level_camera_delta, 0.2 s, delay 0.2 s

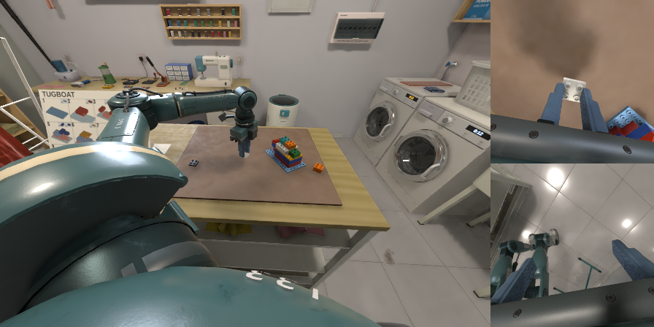R 485 233 -183, 0 100 0, 71 0 -71, 110. L -3 392 518, -1 100 -1, 57 1 82, 25. Base. Head 45 41. Camera 463, 0 66 75, 100 0 0

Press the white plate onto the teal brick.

R500500500 L585455525500527500475 B500500500
